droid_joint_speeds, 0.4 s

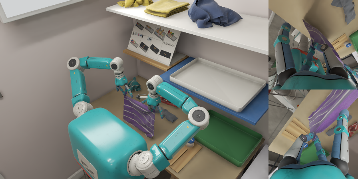R joints 113 42 -61 106 -65 93 -86, 353 -25 272, 3 15 -99, 100 0 3, 0, tips 0 -4 125, 83 0 119, 0 7 128, -76 0 122. L joints 131 84 -92 121 -50 84 63, 348 227 274, 2 -16 -99, 100 1 2, 0, tips 0 8 126, 75 0 122, 0 -2 126, -75 0 122. Torso joints 304. Base. Camera -340 -722 1153, 51 62 -59, 73 -68 -8

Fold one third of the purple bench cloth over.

[-0.11, -0.02, -0.21, 0.03, -0.40, -0.16, -0.07, 1.00, 0.000, 0.000, 0.000, 0.000, 0.000, 0.000, 0.000, 0.000, 0.000, 0.000, 0.000, 0.000, -0.20, -0.09, -0.10, 0.07, -0.45, -0.30, 0.05, 1.00, 0.000, 0.000, 0.000, 0.000, 0.000, 0.000, 0.000, 0.000, 0.000, 0.000, 0.000, 0.000, 0.000, 0.000, 0.000, 0.000]
